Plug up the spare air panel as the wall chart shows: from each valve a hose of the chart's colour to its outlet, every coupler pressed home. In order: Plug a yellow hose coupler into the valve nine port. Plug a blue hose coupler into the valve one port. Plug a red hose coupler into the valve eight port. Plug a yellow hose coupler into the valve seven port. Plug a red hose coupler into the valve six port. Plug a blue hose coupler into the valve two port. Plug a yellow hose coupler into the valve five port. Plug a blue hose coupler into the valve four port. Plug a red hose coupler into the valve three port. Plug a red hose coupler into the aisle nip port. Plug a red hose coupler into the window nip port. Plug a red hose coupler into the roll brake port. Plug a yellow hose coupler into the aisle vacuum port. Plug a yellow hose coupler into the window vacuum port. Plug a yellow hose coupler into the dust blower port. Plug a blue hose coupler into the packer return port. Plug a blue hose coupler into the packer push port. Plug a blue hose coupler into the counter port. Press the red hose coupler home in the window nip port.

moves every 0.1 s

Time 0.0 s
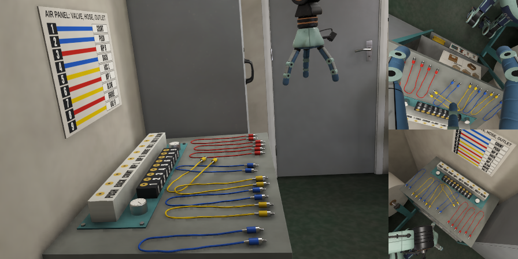C515 R588538524499600500481500402142t500418647i571541647m429541647e642459459

hold
R500498500
R500492500e500493500
R500484500e501484500
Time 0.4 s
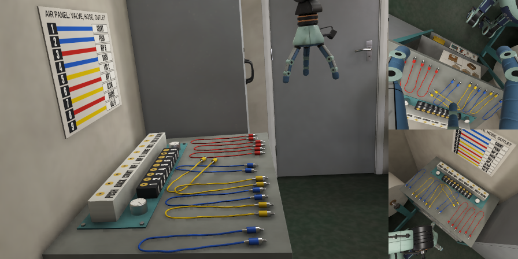C515 R588535524499600500481500402142t500418647i571541647m429541647e643458459

R499478500e501479500
R499474500500500500500e501479500
R499476500e501479500
R500477500e501478501
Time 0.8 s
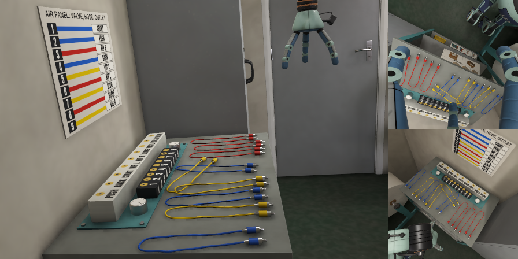C515 R587524524499600500481500402142t500418647i571541647m429541647e643449459

R499479500e500477501
R499479500e500477501
R499480500500500501500e501477501
R500480500e501476501
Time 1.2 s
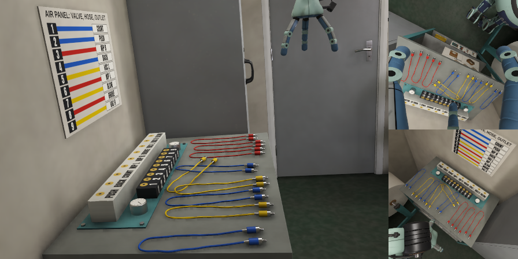C515 R587515524498600500481500402142t500418647i571541647m429541647e643439460

R500481500e500477502
R500483500e500478503
R501489500500500499500e500479504
R501496500e499487503
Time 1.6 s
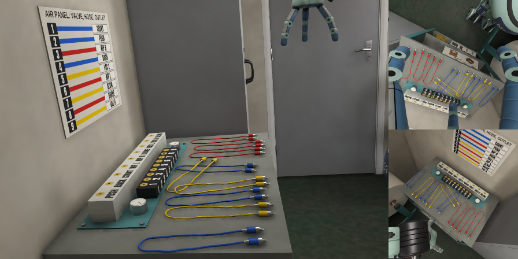C515 R587508524498600500481500402142t500418647i571541647m429541647e644429460

R501501500500500499500
hold
hold
hold
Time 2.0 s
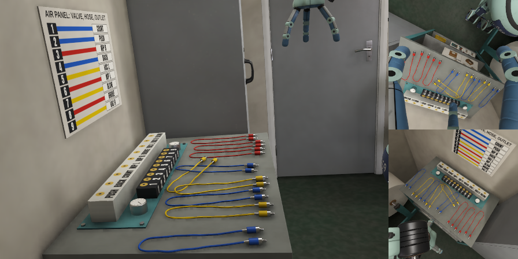C515 R588509524499600500481500402142t500418647i571541647m429541647e644428461

R491505496500501500500t500503500i497498500m503498500
R485514491500503500500t500512500i490494500m510494500
R481521486500509500500i490494500m510494500
R478525483500515500500t500510500i491495500m509495500
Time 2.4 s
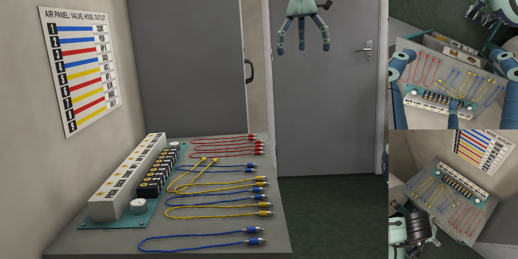C515 R581516520500600500471500404125t500429647i561535647m439535647e642428463

R473529480500520500500t500507499i491495499m509495499
R469533478500524501500t500506500i491495500m509495500
R468534478500525501500t500505500i490495500m510495500
R471533478500524501500t500506500i490494500m510494500
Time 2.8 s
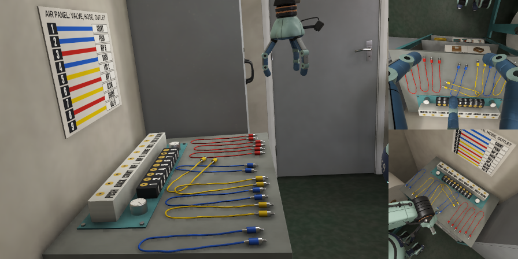C515 R568531511501600500439501421105t500436647i551530647m449530647e634429468

R474529480500520501500t500507500i490494500m510494500
R477525484500515501500t500508500i490494500m510494500
R482520487499509501500t500508500i490494500m510494500
R487514491499504501500t500508500i490494500m510494500
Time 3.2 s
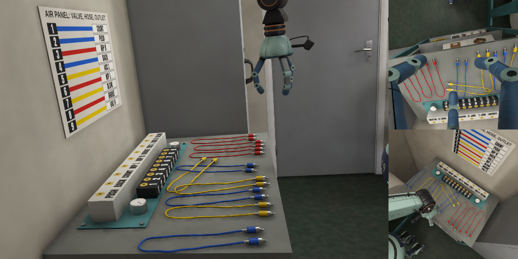C515 R558541504501600500425500434081t500446647i539523647m461523647e624432472

R494507495t500508500i490494500m510494500
Rt500508500i489494500m511494500
R500500500t500512500i489494500m511494500
Rt500512500i489494500m511494500
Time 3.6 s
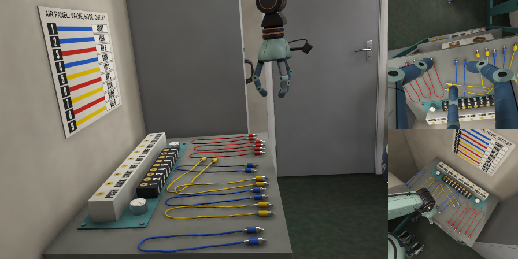C515 R557542504500600500425500434055t500457647i527516647m473516647e622432472

Rt500512500i489494500m511494500
Rt500512500i495497500m505497500
Rt500512500i495497500m505497500
Rt500512500
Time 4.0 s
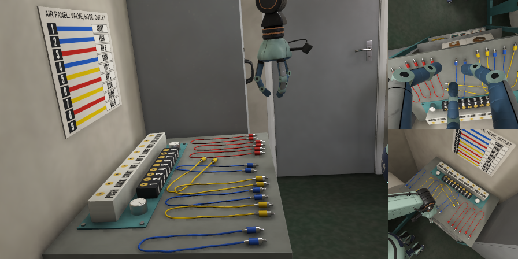C515 R557542504500600500425500434033t500472647i520511647m480511647e622432472

Rt500504498i492495497m508495497
Rt500503500i499499500m501499500
Rt500505498i494496497m507496497
Rt500513496i487492493m513492493
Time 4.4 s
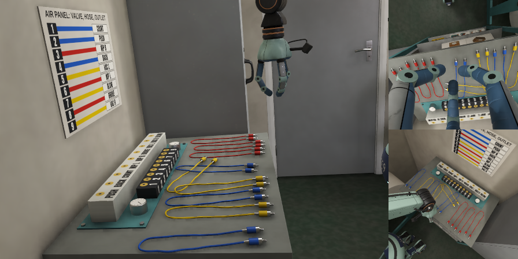C515 R557542504500600500425500434020t500479646i514508645m486508645e622432472

Rt500500501i500501500m499500500 B502499500
Rt500499502i505503503m494503503 B510496501
B523491503
B536485504
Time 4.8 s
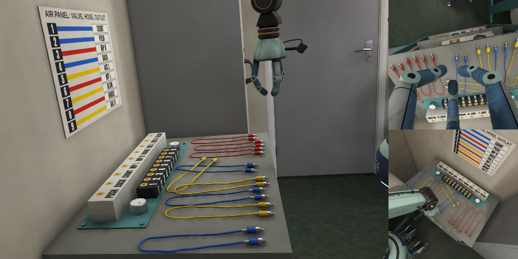C515 R552542506499600500425500434022t500480647i516509647m484509647e618432474

Ri502501500 B546481505
Rm499501500 B552479505
B554478506
B553479506
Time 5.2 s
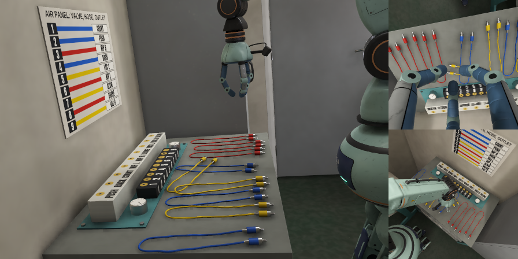C515 R530542519500600500426500433024t500480647i517510646m482510647e598432487

B549480505
B540483504
B530488503
B518493502
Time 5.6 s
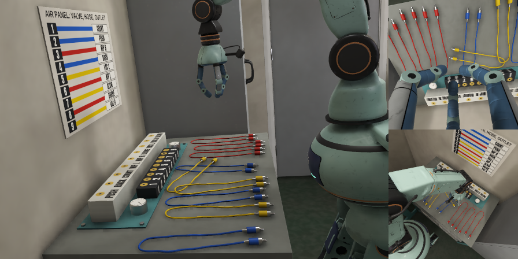C515 R514543528500600499427500432024t500480647i517510646m482510647e581432497

hold
hold
hold
R500499500
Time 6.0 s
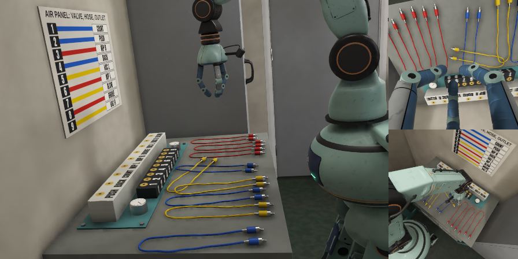C515 R514542527500600500427500432024t500480647i517510646m482510647e580432498

hold
hold
hold
hold
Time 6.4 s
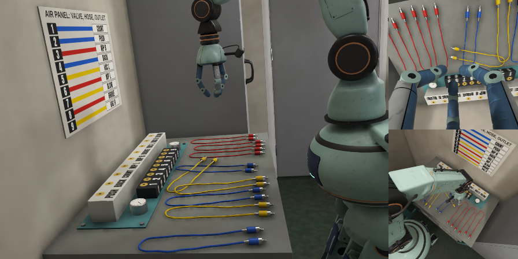C515 R514542527500600500427500432024t500480647i517510646m482510647e580432498

R497509498500499500500
R493519496501498499500
R491528494503496497500
R489535493505493496500
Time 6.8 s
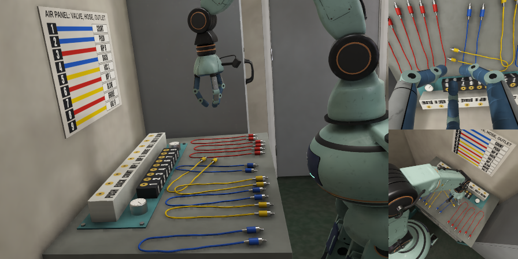C515 R511552526503600503431504428024t500480647i517510646m482510647e573434499

R486542491507489495500
R485545489508487495500
R484547489508487495500
R485545489508488495500
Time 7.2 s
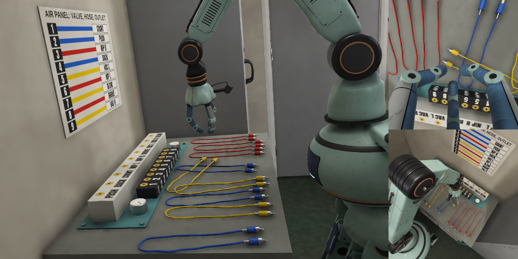C515 R504572522511598516446519418024t500480647i517510646m482510647e555443500

R486540490508489496500
R488534491506492498500
R490525493503495499500
R493518494
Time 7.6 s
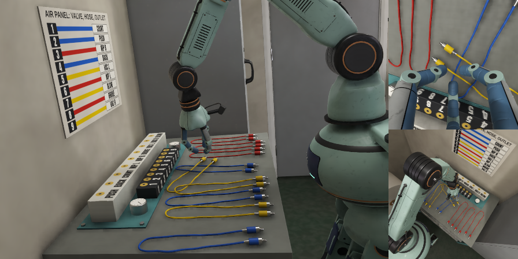C515 R499585518513596524456527414024t500480647i517510646m482510647e541454497

R496509497
R499503499501500501500
R500500500
R500500500500500500500
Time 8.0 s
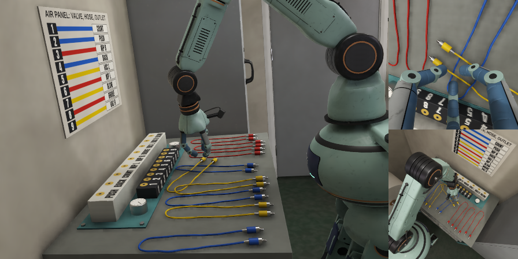C515 R498587518512596525456528415024t500480647i517510646m482510647e539456496

hold
hold
R507504505500501500500
R514509509500502500500
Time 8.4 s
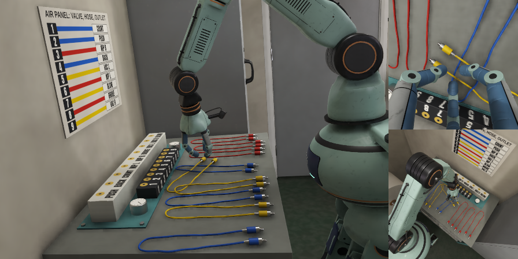C515 R500588519513596525455528415024t500480647i517510646m482510647e539456497

R516512511500503500500
R516512510500503500500
R512511508
R508511505500501500500
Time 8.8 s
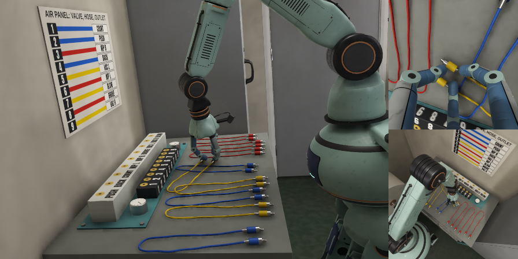C515 R506594523513596524452528416024t500480647i517510646m482510647e539457500

R504510503
R502507502
R501504503
R502503504
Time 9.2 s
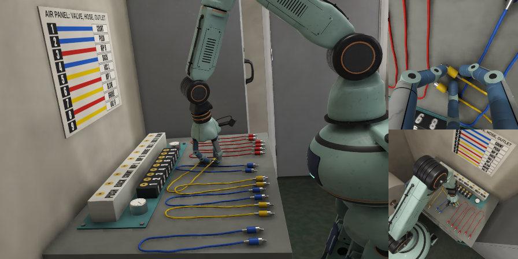C515 R507596524514596524452528417024t500481646i517510646m482510647e537459501

R502503504
R502504503
R502504502t500498501
hold
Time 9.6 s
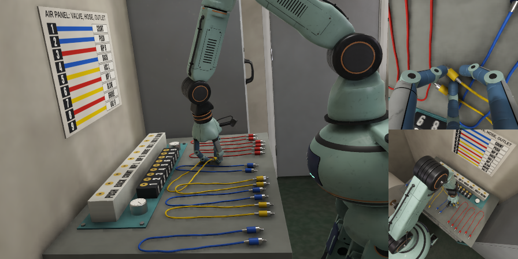C515 R508597525514596524452528417024t500481646i517510646m482510647e537459502

Rt500498501
hold
Rt500499501
hold
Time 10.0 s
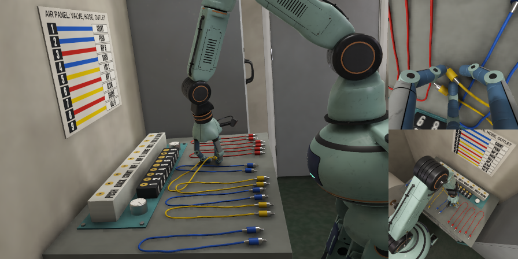C515 R508597526514596524452528417025t500479647i517510646m482510647e537459502

Ri496498500m505497500
Rt500499500
Rt500501500
Rt500501500i496498500m505497500
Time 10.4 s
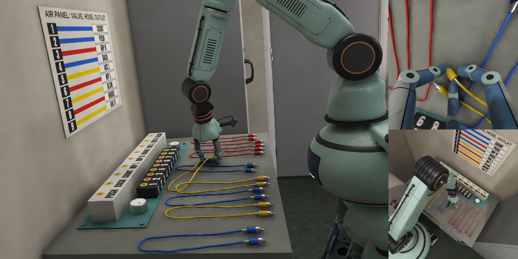C515 R508597526514596524452528417019t500479646i514508646m487507647e537459502

Rt500500501i496498500m505497500
Rt500499500i496498500m505497500
Ri496497500m501499499
Rt500506498i493496496m508496495
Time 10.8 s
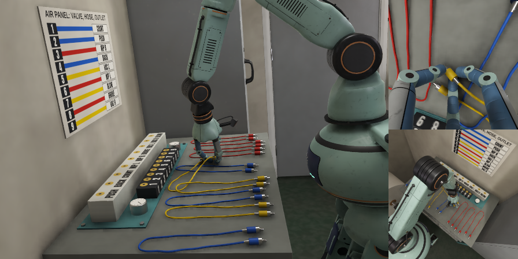C515 R508597525514596524452528417015t500478646i511506647m489506647e537459502

R500501500t500507498
R500497500
R500492500t500507498i493496496m508495496
R500487500i492495495m509494495
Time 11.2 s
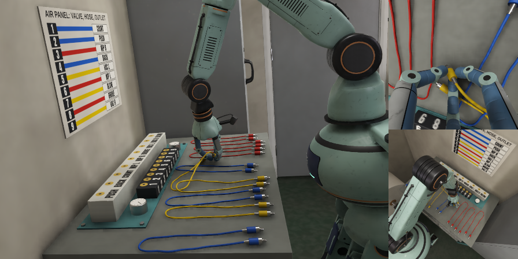C515 R508594525514596524452528417010t500482646i510506646m491505646e538458502

R500482501t500506498i491495495m510494495
R500477501t500507497i491495494m509495495
R500480500i490495494m509495494
Rt500509496i489494494m510494494
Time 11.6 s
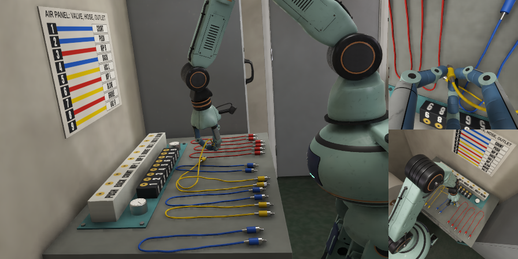C515 R508586526513596524452527417009t500482646i509505645m493504645e544452501

R500499500t500510495i489494493m511494493
R499500500t500511495i488493493m512493493
Ri487492492m513492492
Rt500512494i486492491m513492491
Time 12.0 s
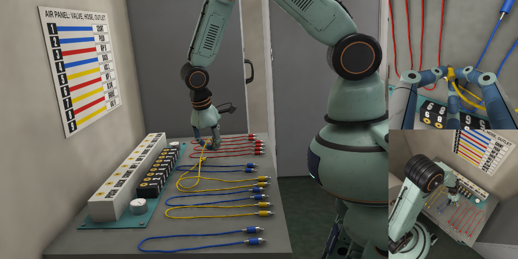C515 R508586525514596524452528417008t500482646i509505645m493504645e544452501

Rt500513494i485491490m514491490
R497496501499499500500t500514493i484491489m515491489
R491487504498496501500i483490489m516490489
R486481507497491502500t500515492i482490488m516490488
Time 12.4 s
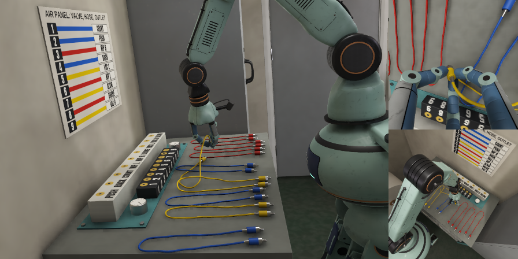C515 R505582527511597523456525414007t500482645i509505645m493504645e545451501

R483479509494484502500t500514493i484490489m515490490
R481480510492480502500i485491490m514491490
R479483510491478502500t500513494m514491491
R478487510490478501500i486491491m513491491
